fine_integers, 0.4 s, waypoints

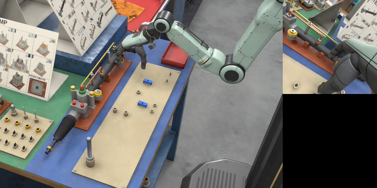R 612 -1 1029, 0 -1 -100, 100 -9 0, 90, tips 19 0 149, 31 109 150, 8 109 149, -13 48 80. Camera 276 1249 2034, 16 -72 -68, -96 -26 5
61247,-56,102946,23205,21138,-134,8972,1915,41,14881,3099,10918,15003,766,10928,14942,-1327,4843,7977

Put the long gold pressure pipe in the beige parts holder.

69566,2819,107946,23108,21236,-116,5753,1914,1749,14883,3071,9130,14994,825,9135,14944,-1331,4865,7903
